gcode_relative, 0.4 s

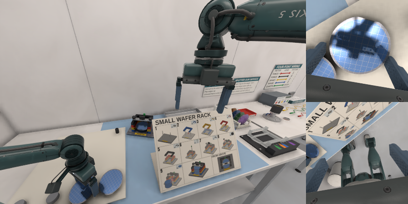R 413 -56 376, 0 0 -100, 0 -100 0, 110. L 287 339 29, -7 1 -100, 25 97 0, 105. Base. Camera 119 20 522, 88 19 -44, 21 -98 0

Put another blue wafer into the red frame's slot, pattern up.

T2 G91 G1 X1.3 Y-0.1 Z-0.1 A0.0 B0.0 C0.0 S101.9
